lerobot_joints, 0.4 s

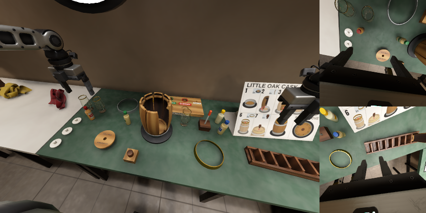R joints 119 67 -117 104 -89 94 37, 417 -387 264, 0 -20 -98, -6 -98 20, 36. L joints -48 123 31 78 117 -75 7, 470 450 253, 0 0 -100, 0 -100 0, 110. Torso joints 469. Base. Camera 121 13 546, 72 12 -69, 16 -99 0
{"right_j1.pos": 118.5, "right_j2.pos": 67.5, "right_j3.pos": -116.6, "right_j4.pos": 104.2, "right_j5.pos": -89.1, "right_j6.pos": 94.2, "right_j7.pos": 37.1, "right_grip.pos": 33, "left_j1.pos": -47.6, "left_j2.pos": 123.4, "left_j3.pos": 31.2, "left_j4.pos": 78.2, "left_j5.pos": 116.7, "left_j6.pos": -75.1, "left_j7.pos": 6.6, "left_grip.pos": 100, "t1.pos": 468.8, "forward.pos": 0.0, "left.pos": 0.0, "turn_left.pos": 0.0}

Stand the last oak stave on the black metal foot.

{"right_j1.pos": 118.9, "right_j2.pos": 79.8, "right_j3.pos": -115.2, "right_j4.pos": 93.5, "right_j5.pos": -96.6, "right_j6.pos": 96.2, "right_j7.pos": 16.2, "right_grip.pos": 33, "left_j1.pos": -47.6, "left_j2.pos": 123.5, "left_j3.pos": 31.2, "left_j4.pos": 78.2, "left_j5.pos": 116.7, "left_j6.pos": -75.1, "left_j7.pos": 6.6, "left_grip.pos": 100, "t1.pos": 468.8, "forward.pos": 0.0, "left.pos": 0.1, "turn_left.pos": 0.0}
